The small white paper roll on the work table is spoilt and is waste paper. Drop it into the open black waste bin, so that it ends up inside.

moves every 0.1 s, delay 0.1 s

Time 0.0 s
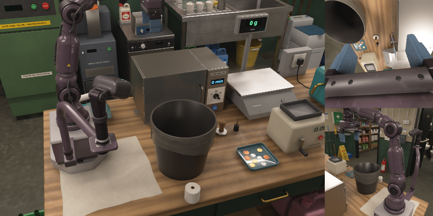C535 R491606534500600500470500595094e426582506

hold
R503504492500498500500
R507512479501496499500
R510519467502494498500
R513523460502492498500
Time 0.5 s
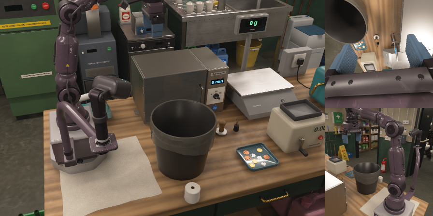C535 R493609528501600501466499594094e425582505

R514525457502491498500
R514526457502490498500
R514525457502490497500
R515525456502491497500
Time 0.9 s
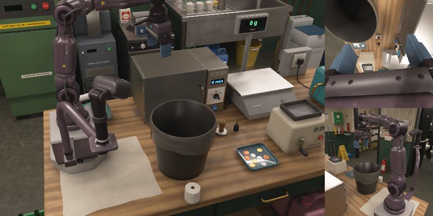C535 R499620510504600505453497588094e423582501

R515524456502491498500
R514524455502491498500
R513523455502491498500
R513523455502491498500
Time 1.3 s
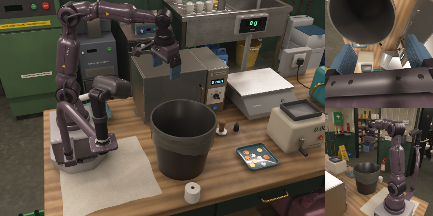C535 R506631490506599510441496581094e428582500

R514523455502491497500
R514523455502492497500
R513523455502492498500
R512524456502491498500
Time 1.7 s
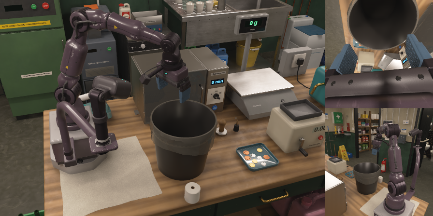C535 R512641470508599514431495572094e438586495

R512526456502490497500
R513528457502490497500
R513530460502491498500
R513533463502491498500
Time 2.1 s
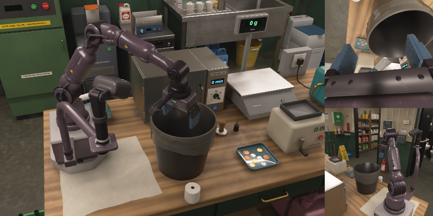C535 R517653451509598519421495561094e451593486

R512537467502490497500
R511541471502489497500
R511544477503489497500
R511547482503490497500
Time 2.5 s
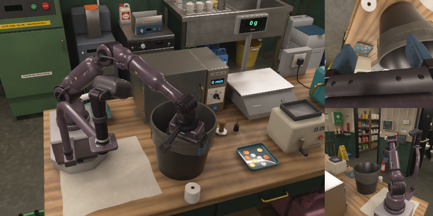C535 R522670437508597524412496547094e461605474

R510550489502490497500
R509552496502490497500
R509552502502490497500
R508551507502491497500
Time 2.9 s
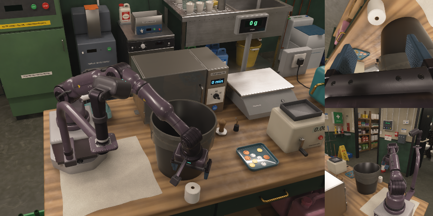C535 R527692433508595530406498533094e468619465

R506545509502492498500
R505536508501494499500
R503523506501496499500
R502510503
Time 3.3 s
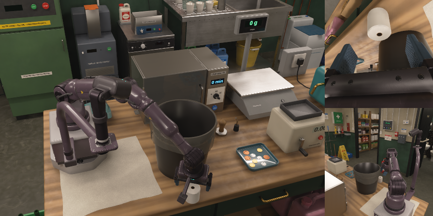C535 R529711436507594533402499522094e472630461

hold
hold
R500502501
R501515505
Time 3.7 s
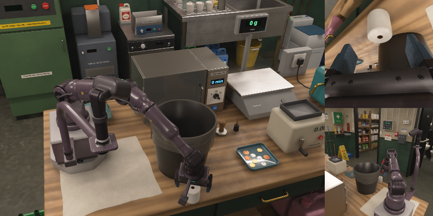C535 R529712436507594534402500521094e473632461

R501528510e508512505
R501529511e508513505
R502523508
R502518506
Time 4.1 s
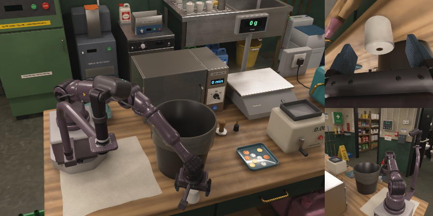C535 R530722440507594534402500521094e475636462

R501515505
R501513505
R501510504499500500460
R500506502499500500460
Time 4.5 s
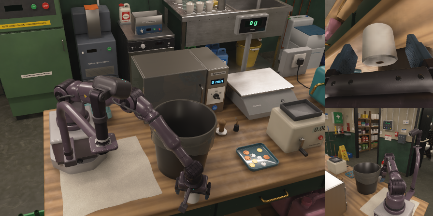C535 R530729443507594533402500521094e476640463

R500503500500500500460
R500501500500500500460
R500500500500500500460
R500500500500500500490
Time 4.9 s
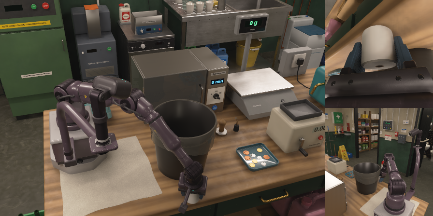C535 R530730443507594533402500521054e477641463

R500500500500500500490
R500500500500500500490
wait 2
R500488500499500500500
R500475499
R500461497498500500500
R500451495497500501500
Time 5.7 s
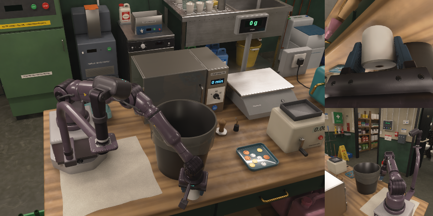C535 R530723442507595532402500521054e476637464

R501446494497500501500
R500447494497500501500
R500447494497500501500
R500446496497500501500
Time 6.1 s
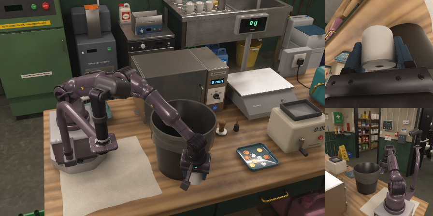C535 R530699440506596527402500522054e472624467

R500446499497500501500
R499447503496500501500
R499449510496500501500
R498452518495500501500e491477522
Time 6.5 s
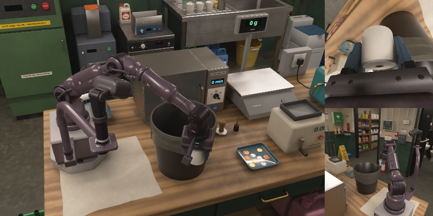C535 R530676440505598521402501522054e468614471

R496462530495500501500
R494474541495500502500
R493489547495500502500
R493503550495500501500
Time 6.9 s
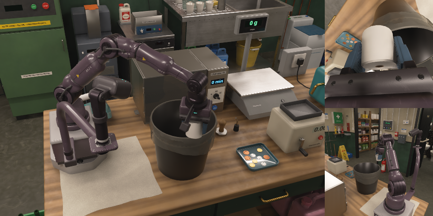C535 R528661455503599514402500522054e462602482

R494516549496500501500
R494523547496500501500
R494529543496500501500
R495534539496500501500
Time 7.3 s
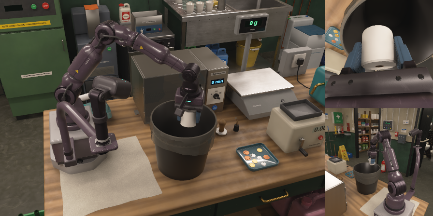C535 R525669476502600506402501522054e457595494

R496535532497500501500
R497533524497500501500
R498528515
R498522509498500501500
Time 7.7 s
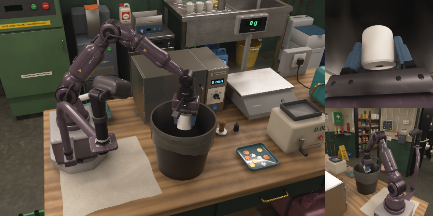C535 R523684489501600501402500522054e459597501

R499513505
hold
hold
hold
R500499500500500500540
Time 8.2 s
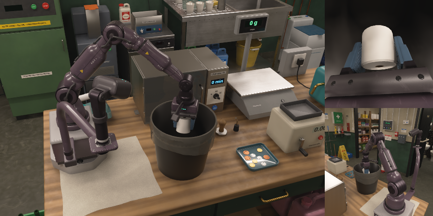C535 R523688491500600500402500522054e461599502

R500496500
R500483499
R500469497
R498458493
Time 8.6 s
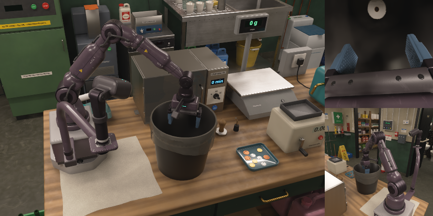C535 R523683490500600500402500522094e460597502

R497453488
R496457485
R496466484
R498481490
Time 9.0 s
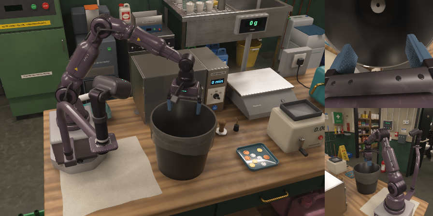C535 R522664485500600500402500522094e452592500

R499495496
hold
hold
hold
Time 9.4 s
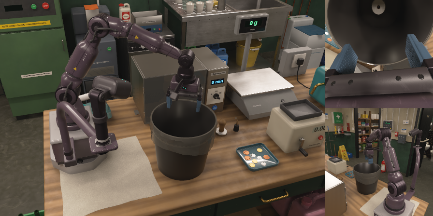C535 R521661483500600500402500522094e451591499

hold
hold
hold
hold
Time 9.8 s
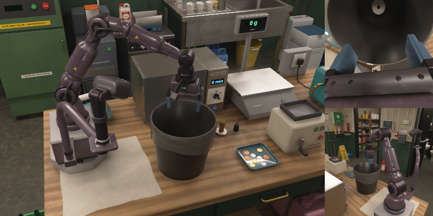C535 R521662483500600500402500522094e451591499

hold
hold
hold
hold
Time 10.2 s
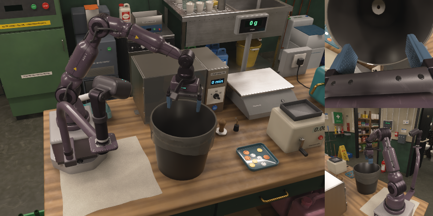C535 R521662483500600500402500522094e451591499

done
